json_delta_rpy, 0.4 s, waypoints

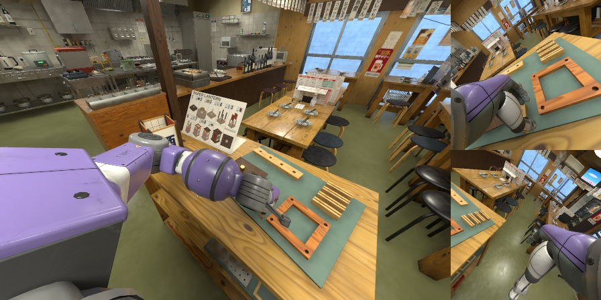R 421 -361 354, 0 0 -100, 100 0 0, 96, tips 15 -12 123, 21 106 124, 4 106 125, -13 107 122. L 442 134 80, 0 0 -100, -100 -3 0, 42, tips 15 -18 124, 24 -75 125, 7 -76 125, -10 -40 66. Base. Head 40 37. Camera 133 56 554, 61 51 -60, 65 -76 0

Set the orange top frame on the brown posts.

{"right": {"position": {"x": 0.0, "y": -0.1, "z": -0.3}, "thumb": {"thumb_x": -0.1, "thumb_y": 0.0, "thumb_z": 0.0}}, "left": {"position": {"x": 2.8, "y": -88.7, "z": -14.1}, "rotation": {"roll": -0.2, "pitch": 0.5, "yaw": -12.5}, "grip": 0.43, "thumb": {"thumb_x": 0.1, "thumb_y": 0.6, "thumb_z": 0.0}, "index": {"index_x": 0.0, "index_y": -0.4, "index_z": 0.0}, "middle": {"middle_x": 0.0, "middle_y": -0.2, "middle_z": 0.0}, "ring": {"ring_x": -0.1, "ring_y": -0.5, "ring_z": -0.4}}, "head": {"pan": 0.1, "tilt": -0.1}}
